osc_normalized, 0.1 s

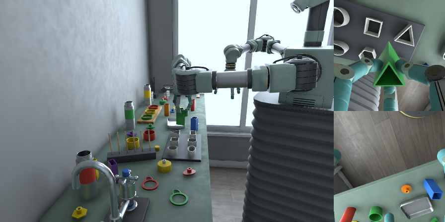R 416 -249 212, 0 0 -100, 47 88 0, 142, tips 0 -82 147, 71 41 147, -71 41 147. L 552 95 179, 0 0 -100, 94 -34 0, 22, tips 0 18 146, 17 -10 146, -17 -10 147. Base. Camera 8 1087 546, 51 -80 -31, -85 -53 -2

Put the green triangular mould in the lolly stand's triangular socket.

[-0.002, -0.009, -0.002, 0.004, 0.000, 0.000, -1.00, 0.000, 0.000, 0.000, 0.000, 0.000, 0.000, 0.000, 0.000, 0.000, -0.001, -0.008, 0.002, 0.000, 0.000, 0.000, 0.89, 0.000, 0.000, 0.000, 0.000, 0.000, 0.000, 0.000, 0.000, 0.000, 0.007, 0.029, -0.016]
